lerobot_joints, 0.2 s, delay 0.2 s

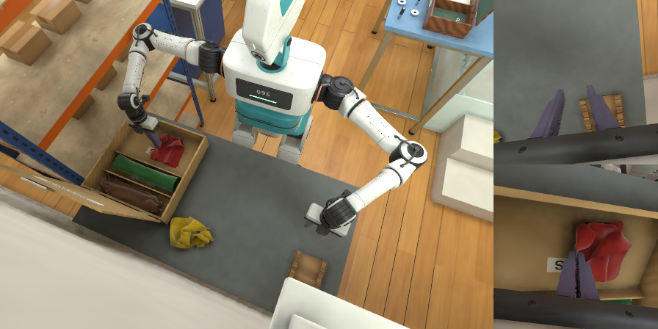R joints 116 102 -123 118 -89 77 -161, 327 -423 847, 9 20 -98, 3 98 20, 3. L joints 92 60 -85 96 -83 94 -150, 475 312 942, 0 -10 -99, 12 99 -10, 42. Torso joints 330. Base. Camera 752 183 1983, -37 -16 -91, -35 94 -2
{"right_j1.pos": 115.9, "right_j2.pos": 101.9, "right_j3.pos": -122.8, "right_j4.pos": 118.0, "right_j5.pos": -88.6, "right_j6.pos": 77.3, "right_j7.pos": -160.9, "right_grip.pos": 3, "left_j1.pos": 92.1, "left_j2.pos": 59.6, "left_j3.pos": -84.7, "left_j4.pos": 95.6, "left_j5.pos": -83.3, "left_j6.pos": 93.7, "left_j7.pos": -150.2, "left_grip.pos": 32, "t1.pos": 329.6, "forward.pos": 0.0, "left.pos": 0.0, "turn_left.pos": 0.0}

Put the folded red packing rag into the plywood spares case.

{"right_j1.pos": 114.6, "right_j2.pos": 103.3, "right_j3.pos": -120.7, "right_j4.pos": 113.4, "right_j5.pos": -89.1, "right_j6.pos": 78.9, "right_j7.pos": -166.8, "right_grip.pos": 4, "left_j1.pos": 92.1, "left_j2.pos": 59.6, "left_j3.pos": -84.7, "left_j4.pos": 95.7, "left_j5.pos": -83.3, "left_j6.pos": 93.7, "left_j7.pos": -150.2, "left_grip.pos": 32, "t1.pos": 329.6, "forward.pos": 0.0, "left.pos": -0.1, "turn_left.pos": 0.0}
